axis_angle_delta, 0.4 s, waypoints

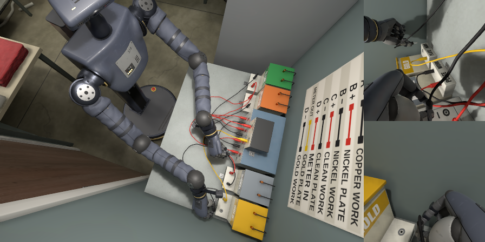R 750 -395 95, 56 8 -83, 16 -99 2, 0, tips 15 37 124, 17 59 126, 7 45 63, -10 43 56, -22 42 50. L 694 -137 108, 80 16 -58, -19 98 1, 0, tips 15 -35 124, 17 -56 126, 7 -45 62, -10 -43 56, -22 -42 51. Base. Camera 573 -275 975, -17 20 -97, 88 48 -5

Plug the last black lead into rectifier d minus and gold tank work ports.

right position: 0.3 -0.1 -0.1; rotation: 0.52 -0.52 -0.68 1.3; thumb: 0.2 1.2 -0.4; index: 0.1 -1.2 -0.4; middle: 0.0 0.0 -0.1; ring: 0.0 -0.1 0.0; little: 0.0 0.0 0.0
left position: 0.7 0.1 -0.2; rotation: -0.26 -0.70 -0.67 0.6; gripper: 0.0; thumb: 0.3 -1.3 -0.4; index: 0.2 1.4 -0.5; middle: 0.0 0.0 0.0; ring: 0.0 0.0 0.0; little: 0.0 0.0 0.0
base: 0.0 0.0 0.0
